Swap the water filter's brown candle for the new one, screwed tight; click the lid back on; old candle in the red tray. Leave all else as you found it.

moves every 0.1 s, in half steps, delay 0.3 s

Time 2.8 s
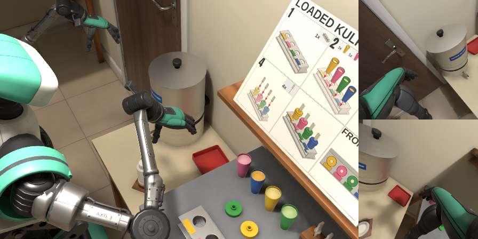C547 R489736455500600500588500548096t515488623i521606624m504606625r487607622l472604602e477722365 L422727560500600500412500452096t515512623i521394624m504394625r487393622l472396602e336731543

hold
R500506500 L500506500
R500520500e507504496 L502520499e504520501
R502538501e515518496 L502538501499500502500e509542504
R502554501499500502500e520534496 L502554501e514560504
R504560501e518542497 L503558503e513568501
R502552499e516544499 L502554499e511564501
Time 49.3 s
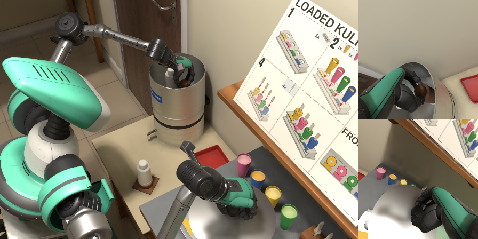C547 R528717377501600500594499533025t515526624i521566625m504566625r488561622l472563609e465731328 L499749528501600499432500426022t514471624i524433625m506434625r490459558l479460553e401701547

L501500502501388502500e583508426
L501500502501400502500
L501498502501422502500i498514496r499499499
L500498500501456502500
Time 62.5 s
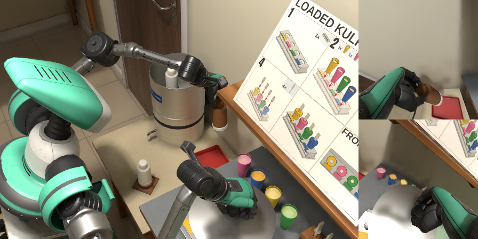C547 R528717377500600500594500533025t515526624i521566625m504566625r488561622l472563609e465731329 L528738488512599492442500419020t515470624i524432626m505438624r490457555l478458551e433700515

L514606475490500488500e517542508
L510604483490500486500
L506604492490500486500
L501586498492498488500t506469487i496521492
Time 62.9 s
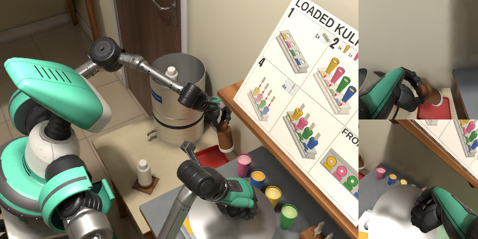C547 R528717377500600500594500533025t515526624i521566625m504566625r488561622l472563609e465731329 L532760482521597486441501419020t513470624i525433625m506437624r490457555l478458551e436708517

L498564499493500491500
L498536499496500495500e501512504
L498514501
hold
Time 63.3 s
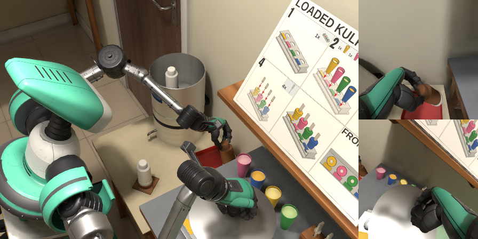C547 R528717377500600500594500533025t515526624i521566625m504566625r488561622l472563609e466731329 L534781479529593479442500419020t513470624i525433625m506437624r490457555l478458551e439717520

Lt507469487m500510497
hold
hold
hold
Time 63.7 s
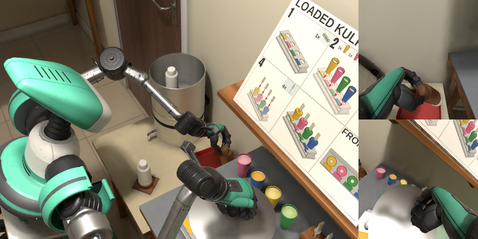C547 R528717377500600500594500533025t515526624i521566625m504566625r488561622l472563609e465731329 L534786479531592478442500419020t513470624i525433625m506437624r490457555l478458551e439719520

L498494501
hold
hold
hold
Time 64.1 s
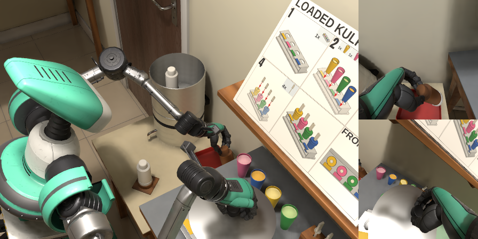C547 R528717377500600500594500533025t515526624i521566625m504566625r488561622l472563609e465731329 L534786479531593478442500419020t514470624i525433625m506438625r490457555l478458551e439719520

L485506506496500495500
L472518512493502491500
L467532516493502490500t507469487i496522492
L473538514493502490500
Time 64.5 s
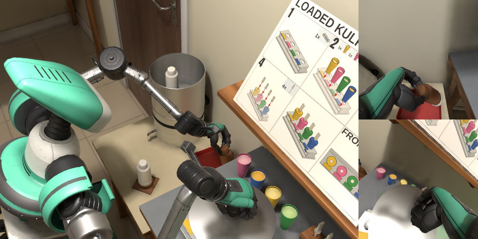C547 R528717377500600500594500533025t515526624i521566625m504566625r488561622l472563609e465731329 L534786479531592478442500419020t514470624i525433625m506438625r490457555l478458551e439719520

L480540510493502491500
L484534509494500493500e489538528
L480526512497500497500e489532526
L476518517
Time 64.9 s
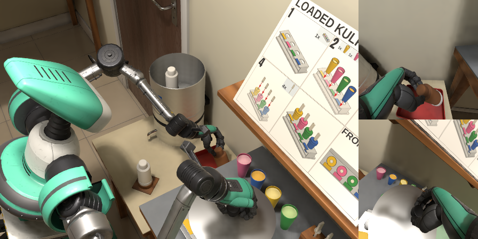C547 R528717377500600500594500533025t515526624i521566625m504566625r488561622l472563609e465731329 L528792481537589473441500420020t515471624i525433625m506438625r490457555l478458551e435721527

L471522521i495523491m500508496
L467530522
L465538522
L469542521t502469487i498523492m500507497
